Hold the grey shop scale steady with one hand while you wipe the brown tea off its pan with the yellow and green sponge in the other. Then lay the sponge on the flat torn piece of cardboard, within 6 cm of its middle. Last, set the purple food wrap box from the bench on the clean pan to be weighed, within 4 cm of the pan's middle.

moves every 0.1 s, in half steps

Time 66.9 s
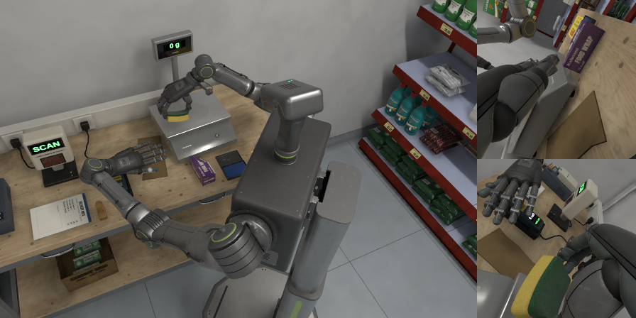C549 R445779555488599509409492459077t518508648i525604649m505603649r485596645l467599630e545772574 L411811504505583556412530463036t566377589i532329615m505317621r479327616l453354602e445780414

R378516452459486482500 L435490360512510506500
R386526451462486479500 L441506355512508506500
R396534451463484476500 L446518354512506508500
R407542452464484475500 L453532353512504508500
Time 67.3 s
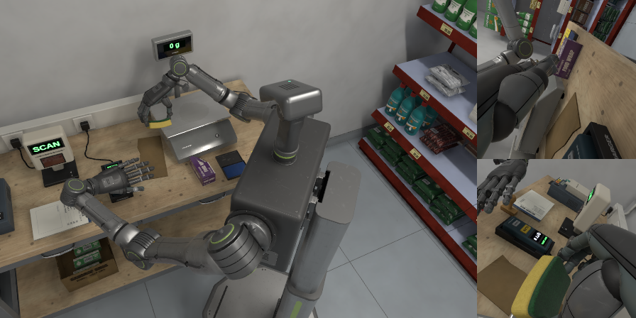C549 R425784546502598483412493452077t518508648i525604649m505603649r485596645l467599630e519777563 L400811479504579562409529469036t566377589i532329615m505317621r479327616l453354602e440785398

R418550450466484474500 L460542355510502510500
R431556450467484472500 L465552356509498508500
R444560453468484470500 L471560359508496509500
R458562457468484470500 L475568361508494509500
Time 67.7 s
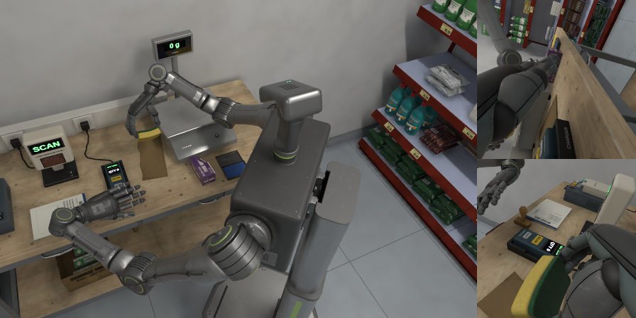C549 R415792538518593467416497446077t518508648i525604649m505603649r485596645l467599630e501776553 L395818460500576565408526470036t566377589i532329615m505317621r479327616l453354602e440791381

R470564463468486470500 L477574364508492509500
R485564471469488471500 L478580368506490511500
R496562480467490472500 L481586371504486512500
R508560488470494476500 L480590377503482510500
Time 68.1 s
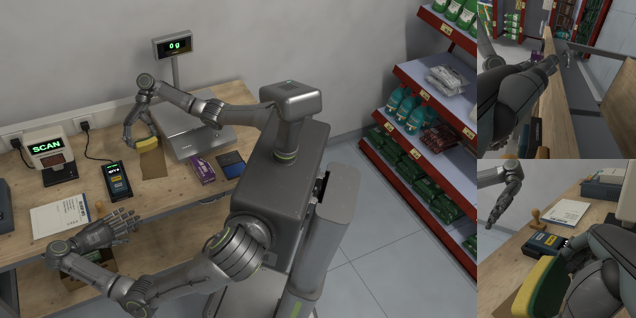C549 R412803533538579451420501440077t518508648i525604649m505603649r485596645l467599630e489771546 L390833437491573568409522465036t566377589i532329615m505317621r479327616l453354602e443797364

R515560496472498479500 L480596383502478512500
R516558500480500485500 L476598388499474511500
R513558503487500490500 L472600396497470513500
R510556502 L469598404494468512500
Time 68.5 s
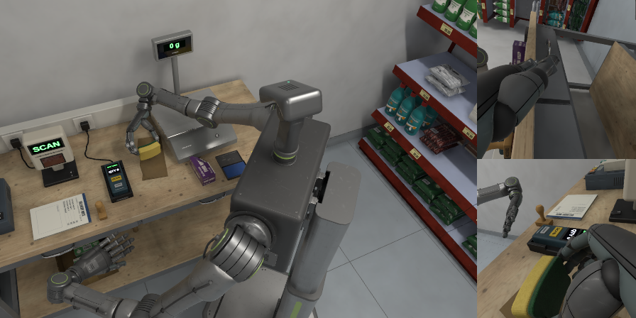C549 R414811532544569443421500439077t518508648i525604649m505603649r485596645l467599630e484767544 L386846421480572567413517455036t566377589i532329615m505317621r479327616l453354602e449800350

R508550501 L469592417493468511500
R507540499 L473572435495472509500
R504528499 L480552457495478507500
R504514499 L490530475
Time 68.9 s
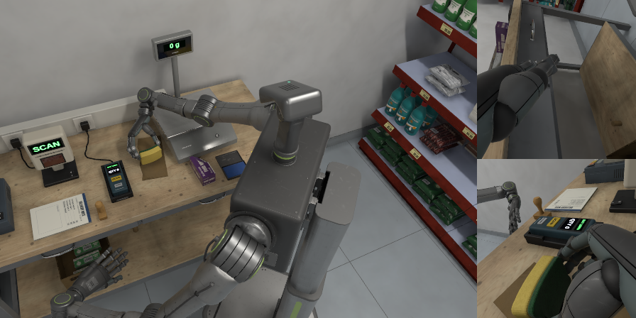C549 R415819533545568442421501439077t518508648i525604649m505603649r485596645l467599630e480764543 L380860409465572560421512440036t566377589i532329615m505317621r479327616l453354602e452802344

L496514488
hold
R505498496
hold
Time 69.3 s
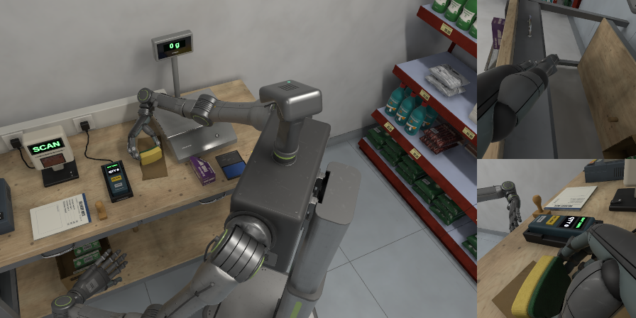C549 R415820533545568442421501439077t518508648i525604649m505603649r485596645l467599630e480763542 L379862408464572559422511439036t566377589i532329615m505317621r479327616l453354602e453802343

hold
hold
hold
hold
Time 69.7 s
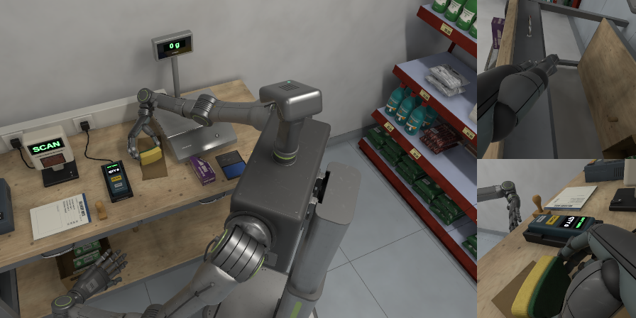C549 R415820533545568443421501439077t518508648i525604649m505603649r485596645l467599630e479763542 L379862408464572559422511439036t566377589i532329615m505317621r479327616l453354602e453802343

R507494497 L503496503
hold
hold
R507496497
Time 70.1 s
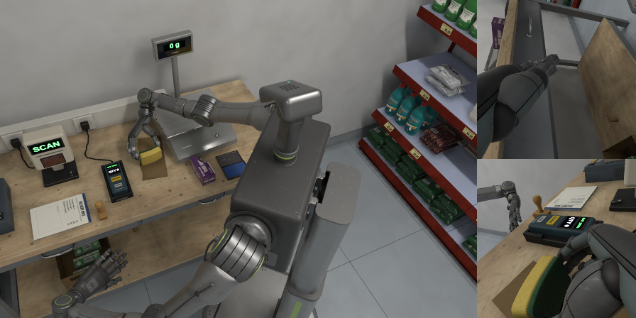C549 R415820533545568443421501439077t518508648i525604649m505603649r485596645l467599630e480764542 L379861408464572559422511439036t566377589i532329615m505317621r479327616l453354602e453802343

R507496497 L503498500
hold
hold
hold
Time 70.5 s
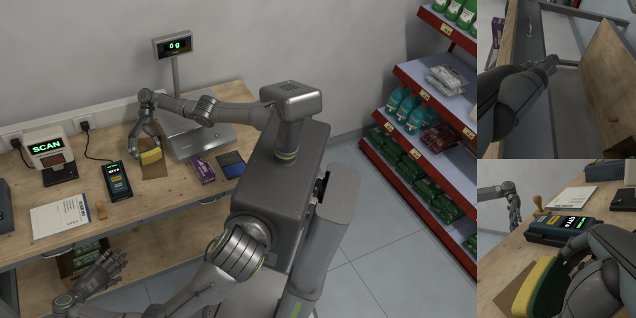C549 R415820533545568443421501439077t518508648i525604649m505603649r485596645l467599630e480764542 L379862409464572559422511439036t566377589i532329615m505317621r479327616l453354602e453802343

Rt500502501i500499501m500500499r500502500l500502500
Rt500495501i500505501m500507500r500510501l500507499
Rt500488500i500512500m500513500r500518500l500517496
Rt500487500i500512499m500514500r500518499l500513496
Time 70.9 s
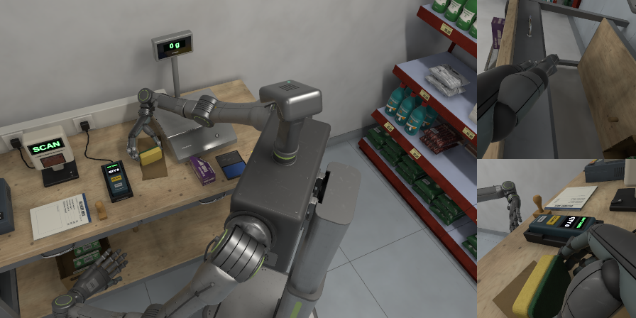C549 R415820533545568442421501439096t517499648i525613650m505613649r485610645l467613627e480764542 L379862409464572559422511439036t566377589i532329615m505317621r479327616l453354602e453802343

Rt500490499i500509499r500513499l500508497
Rt500496500i500503500l500504498
hold
hold
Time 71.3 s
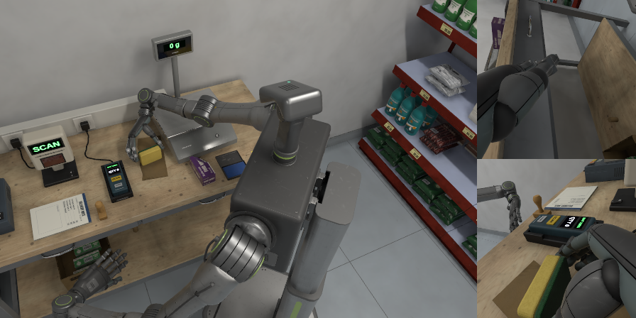C549 R415820533545568442421501439109t517492648i525619649m505619649r485619645l467616626e480764542 L379862409464572559422511439036t566377589i532329615m505317621r479327616l453354602e453802343

R506490498
R506478498
R506460498
R504438499503502500500
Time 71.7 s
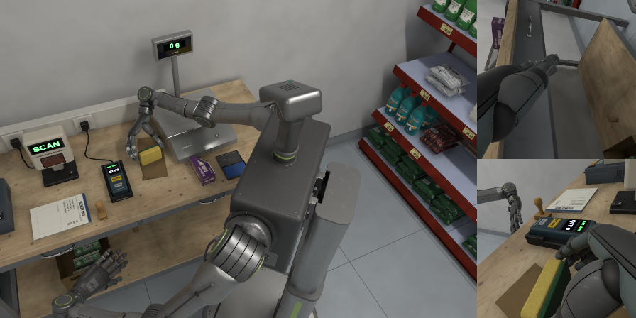C549 R415816533545569443421501439108t517492648i525619649m505619649r485619645l467617626e482766543 L379862409464572559422511439036t566377589i532329615m505317621r479327616l453354602e453802343

R501426504507504499500
R497426515513508497500
R489438527522512495500
R481456536531516493500
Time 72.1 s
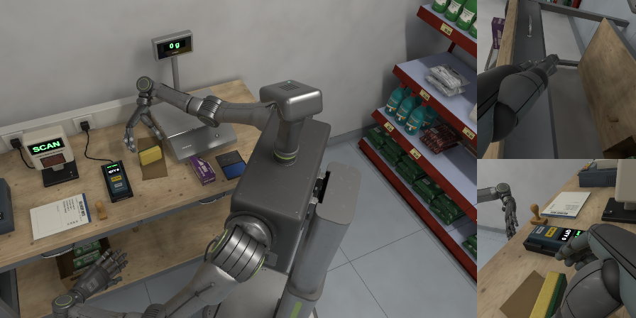C549 R414806536543573447418507443108t517492648i525619649m505619649r485619645l467617626e486767546 L380862409464572559422511439036t566377589i532329615m505317621r479327616l453354602e453802343

R476472543536520491500
R474480544542522492500
R474484544545522492500
R476486540546522493500
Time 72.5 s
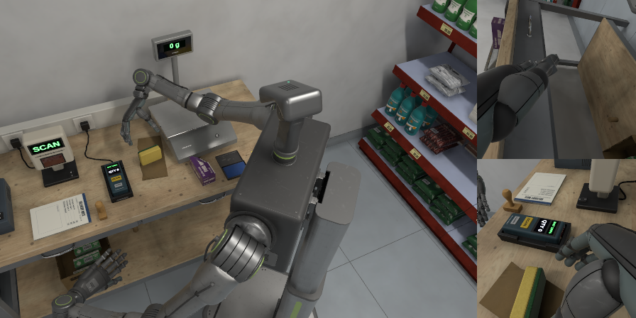C549 R409804544542581459413523456108t517492648i525619649m505619649r485619645l467617626e485765547 L379862409464572559422511439036t566377589i532329615m505317621r479327616l453354602e453802343

R477488539546522493500
R479488535546522493500
R480488532546522493500
R481486528546522493500
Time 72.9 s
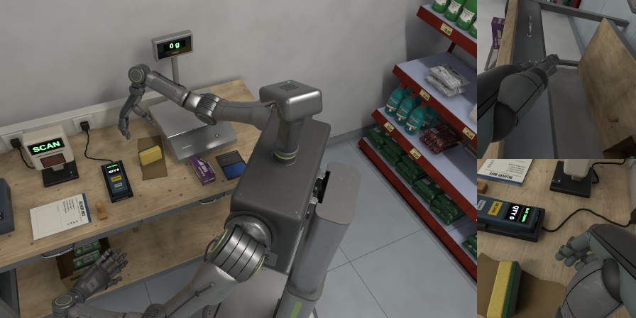C549 R406803550541587473410534473108t517492648i525619649m505619649r485619645l467617626e484765546 L379862409464572559422511439036t566377589i532329615m505317621r479327616l453354602e453802343

R483486527546522493500
R486486524546524496500
R486486521546524496500
R489486522546526496500
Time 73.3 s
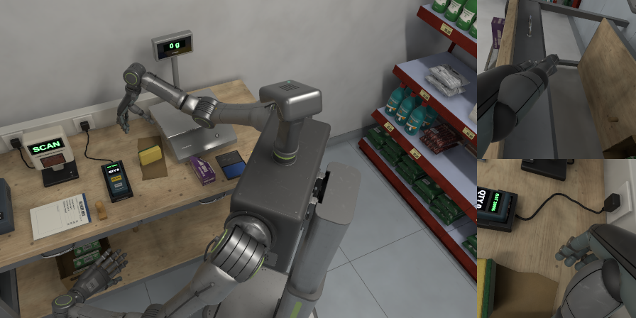C549 R402801555542591492409542497108t517492648i525619649m505619649r485619645l467617626e481766542 L379862409464572559422511439036t566377589i532329615m505317621r479327616l453354602e453802343

R491484520544526498500
R492484519546526499500
R497484518544526500500
R501484517544526500500
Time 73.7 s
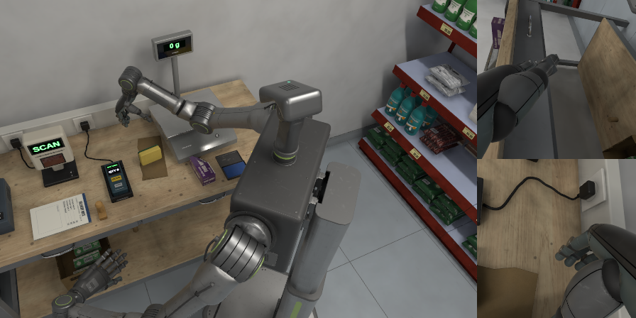C549 R401799559542590508411540521108t517492648i525619649m505619649r485619645l467617626e479768536 L379862409464572559422511439036t566377589i532329615m505317621r479327616l453354602e453802343

R504484517544526500500
R507484518545526502500
R508484519545526502500
R512486521547526501500
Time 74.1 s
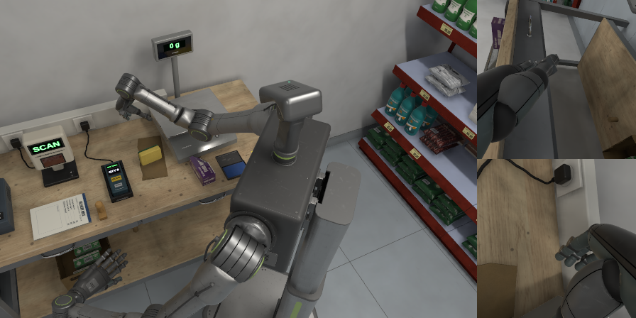C549 R402796563543587523415531543108t517492648i525619649m505619649r485619645l467617626e478772530 L379862408464572559422511439036t566377589i532329615m505317621r479327616l453354602e453802343

R515486524546524499500
R519490526546522499500
R520504525543518499500
R519524520534514498500
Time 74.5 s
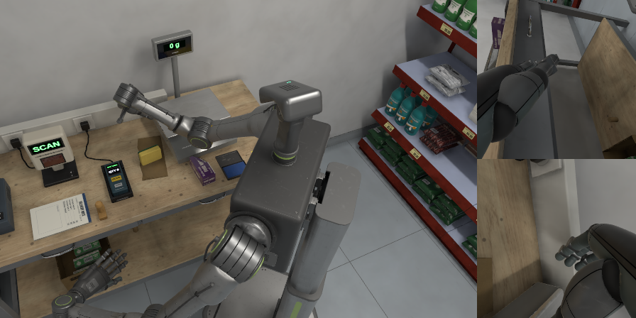C549 R404795568547580537421519559108t517492648i525619649m505619649r485619645l467617626e477776523 L379862408464572559422511439036t566377589i532329615m505317621r479327616l453354602e453802343

R517552517526510497500
R513580513516506497500
R509600508
R511606507
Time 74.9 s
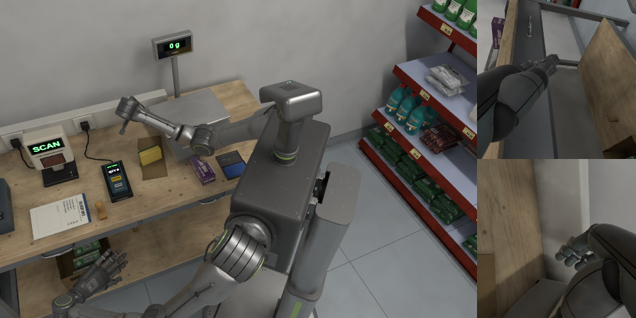C549 R406807571549576542424514563108t517492648i525619649m505619649r485619645l467617626e480782518 L379862408464572559422511439036t566377589i532329615m505317621r479327616l453354602e453802343

R513596507
R520576509
R529550513
R535526518501500502500
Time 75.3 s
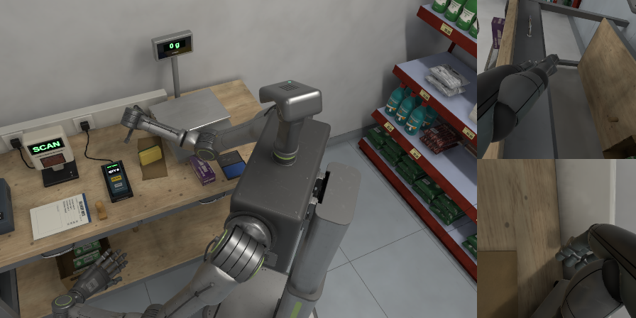C549 R408819572550576542424514563108t517492648i525619649m505619649r485619645l467617626e484786517 L379862408464572559422511439036t566377589i532329615m505317621r479327616l453354602e453802343

R542510523
R544504526
R552504530
R560508536t493498499
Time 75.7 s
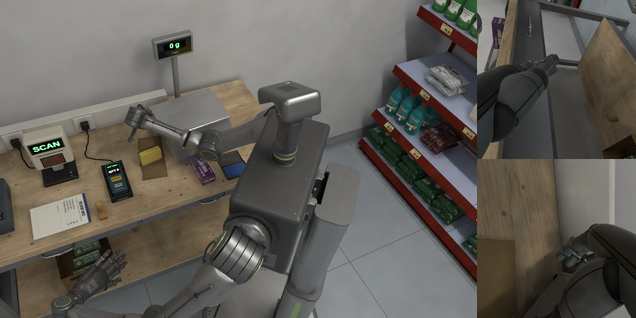C549 R412818574549576542425513565104t529497649i525619649m505619649r485619645l467617626e487789519 L379862408464572559422511439036t566377589i532329615m505317621r479327616l453354602e453802343

R568510543t488496498
R577514548t484493498
R581518553t479490498
R583516554t476488498l497500500
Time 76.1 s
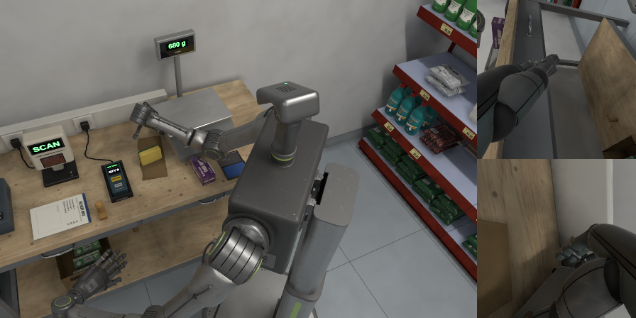C549 R417818577550577540426513566101t541500648i525619649m505619649r485620645l470620624e492791522 L379862408464572559422511439036t566377589i532329615m505317621r479327616l453354602e453802343

R585514554t464487496l496499501
R580512548t461488496l495500501
R575510545t458489495l495500500
R567506541t457490495l496500500 L502496496
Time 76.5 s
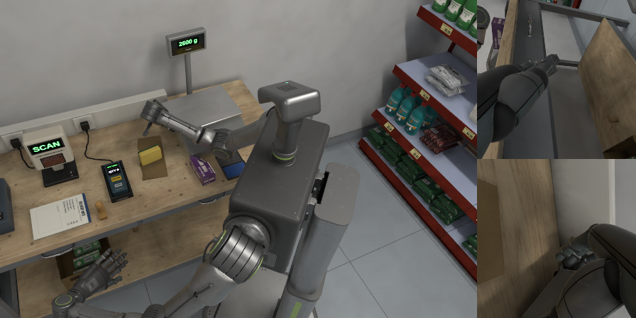C549 R427819583550577540427513567108t534493647i525618650m505619649r485620645l466617626e500795527 L379862409464572559421511439036t566377589i532329615m505317621r479327616l453354602e453802344

R566504540
R565502542t461493494l499503498 L503496500
R568502543l501503498
R567502544t465496494 L505494503
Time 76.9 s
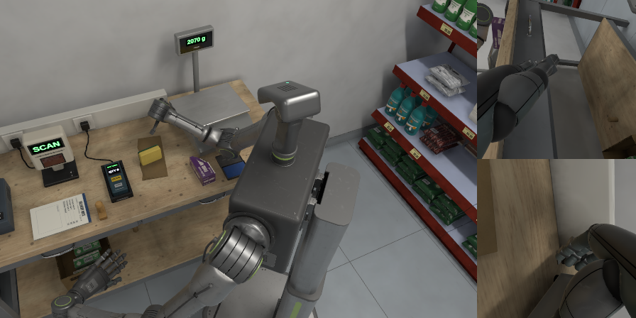C549 R434820587549577540427512567112t525488647i525618650m505619649r485620645l467615626e506797530 L379862408464572559422511439036t566377589i532329615m505317621r479327616l453354602e453802343

R569502544t466498494l501504498
R569502544t466499494
R569502544t466501494
R571502546t469501494
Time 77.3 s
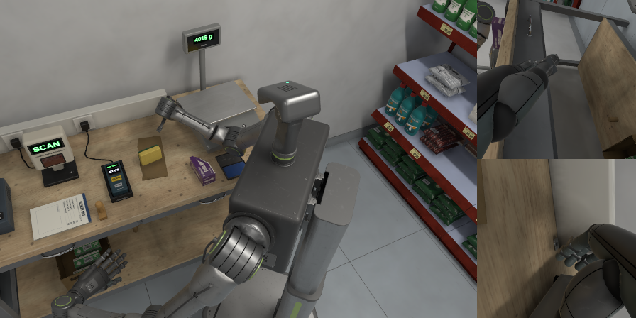C549 R441820592550576540427512567112t518489647i525618650m505619649r485620645l467618625e513798534 L379862408464572559422511439036t566377589i532329615m505317621r479327616l453354602e453802343

R567502544t471502495
R565504542t473502495 L504496502
R556504537t475502496
R548504531t477502496
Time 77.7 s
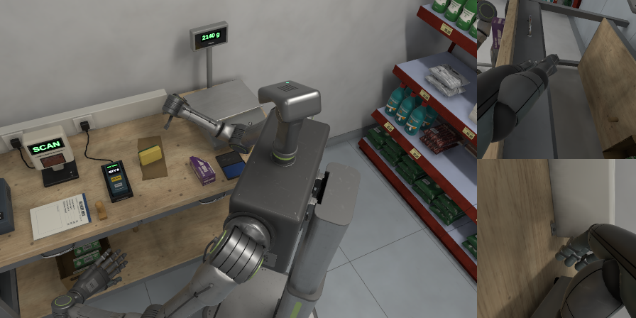C549 R448820596550576541427513567110t514491647i525618650m505619649r485620645l467618625e519798538 L379862408464572559422511439036t566377589i532329615m505317621r479327616l453354602e453802343

R539502525t479502496
hold
R523504515t480501496
R514504511t481500497
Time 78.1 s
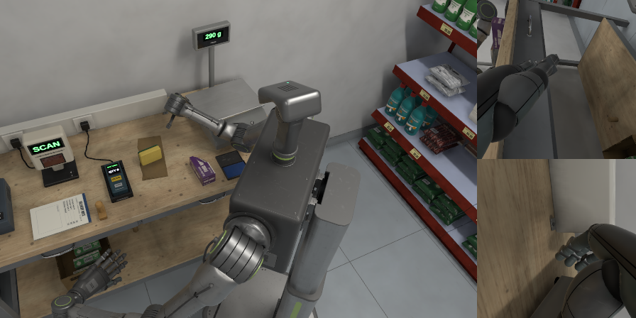C549 R449819597551576541427513567108t514492647i525618650m505619649r485620645l467618625e521798540 L379862408464572559422511439036t566377589i532329615m505317621r479327616l453354602e453802343

R505504506t482500497
R492502499t483500497
R485502494t485501498
R480498491t487501498 L503496500
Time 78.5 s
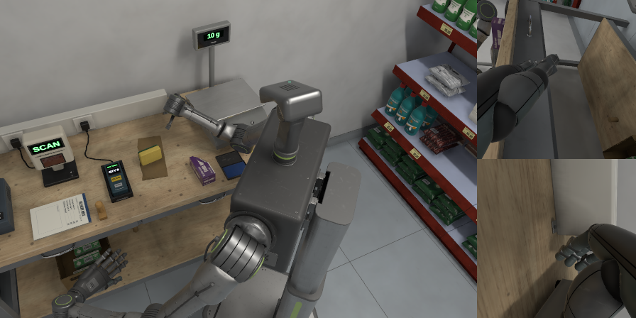C549 R448820596550576542426513566109t506492646i525618650m505619649r485620645l467618625e520799539 L379862409464572559421511439036t566377589i532329615m505317621r479327616l453354602e453802344

R482498491t493501499
R485498491t497501500
Rt512500502
Rt516500502
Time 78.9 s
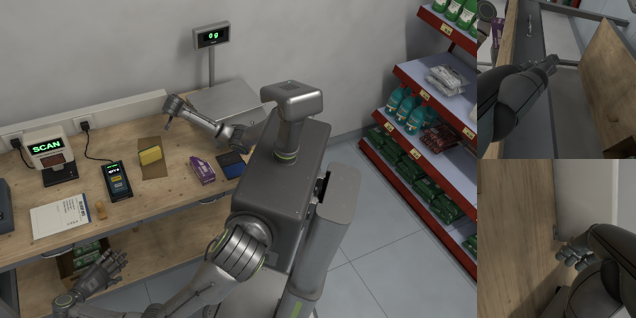C549 R445820595549576543424514564108t507493647i525618650m505619649r485620645l467618625e518798537 L379862409464572559422511439036t566377589i532329615m505317621r479327616l453354602e453802344

Rt514500502
hold
R506496501t503500500
hold
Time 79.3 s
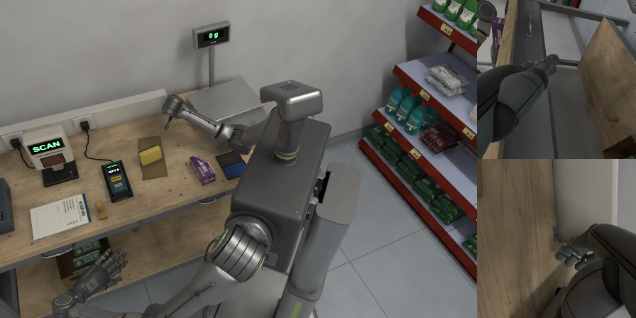C549 R445820595549576543424514563108t517493648i525618650m505619649r485620645l467618625e518798537 L379862409464572559422511439036t566377589i532329615m505317621r479327616l453354602e453802343

R506498501
R503492500t500502500i500497500m500496500r500496500l500497502
R502478499t500506500i500494500m500493500r500493500l500495502 L502498499
R500452497t500509500i500491500m500490500r500490500l500496502
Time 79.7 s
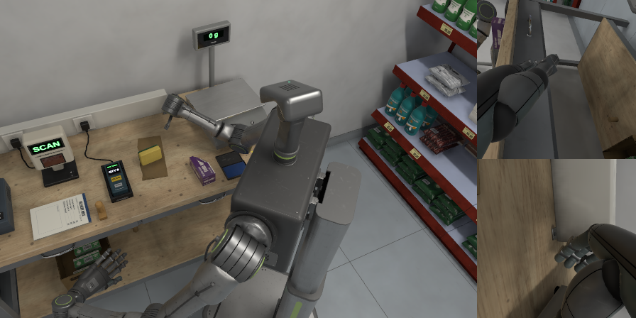C549 R446819595549576543424514563098t518497648i525613650m505613649r485614645l468614627e518798538 L379862409464572559422511439036t566377589i532329615m505317621r479327616l453354602e453802344

R500422497t500504500i500497500m500495500r500495500
R499398496498498501500t500504500i500497500m500496500r500496500l500497502
R498382494i500500499m500499500
R500392487494492502500t500506500i500498500m500499500
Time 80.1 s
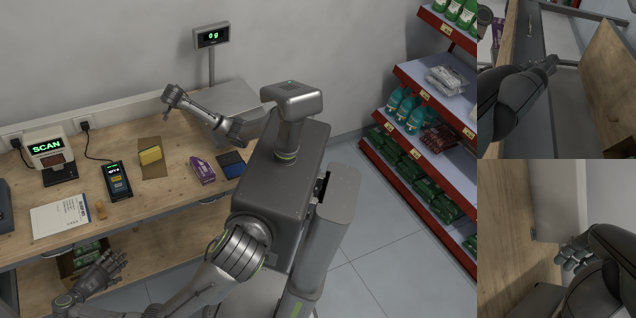C549 R445806595548576543423513563089t518502648i525609649m505608649r485609645l468611628e515794542 L379862409464572559422511439036t566377589i532329615m505317621r479327616l453354602e453802344

R500414477488486504500t500501500m500499500l499501500
R502448465482478509500t500501500i500498500l499500500
R505476452476470512500t500499500
R509496438472466513500l500499500
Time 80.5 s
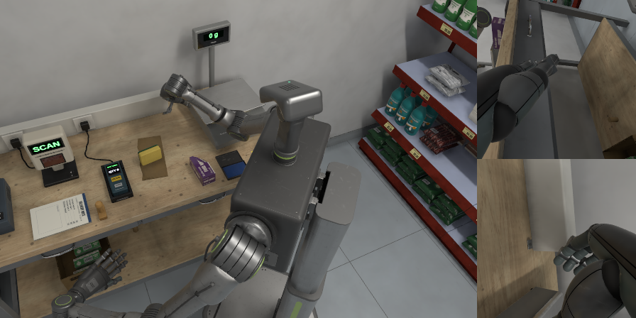C549 R444795590541581542417514553086t518504648i525608649m505608649r485609645l467610628e516790548 L379862409464572559422511439036t566377589i532329615m505317621r479327616l453354602e453802344

R514506425470462514500l501499501
R518512414469462512500l501498501
R523512404469460512500
R528514398468460511500l500501500
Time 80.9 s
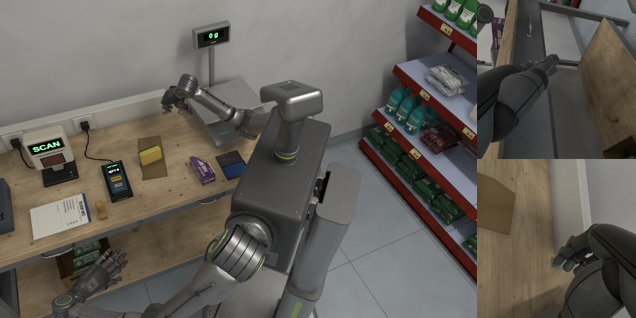C549 R446797576525591535405515529086t518504648i525607649m505608649r485609645l468609629e525791552 L379862409464572559422511439036t566377589i532329615m505317621r479327616l453354602e453802343

R534516393468458508500
R539516386467458506500
R545518384468458505500
R551518382468458505500
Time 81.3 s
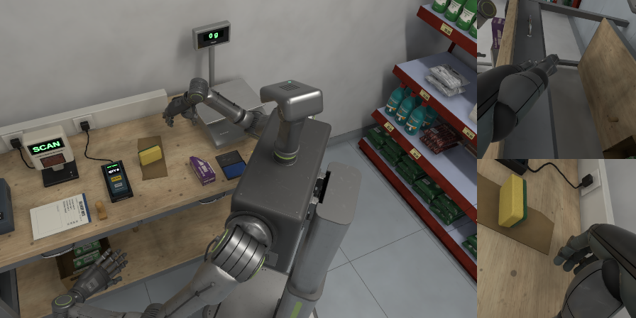C549 R451800560516595525401514507086t518504648i525607649m505608649r485609645l468609629e535793553 L379862409464572559422511439036t566377589i532329615m505317621r479327616l453354602e453802344

R555518381467458504500
R558518381467458504500
R564518382467458501500
R566518382467458501500
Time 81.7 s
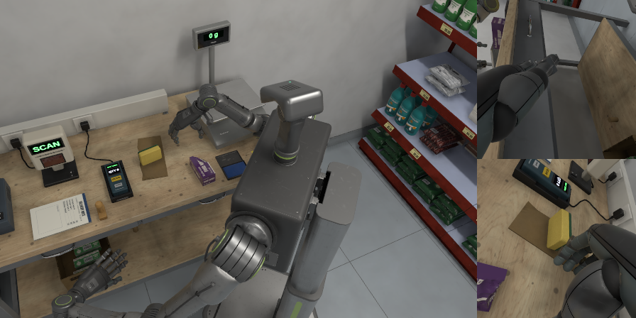C549 R460803539509599511403511479086t518504648i525607649m505608649r485609645l468609629e545797551 L379862409464572559422511439036t566377589i532329615m505317621r479327616l453354602e453802344

R569516385466458502500
R570512389466460502500
R566510397467464504500
R559506414471470503500
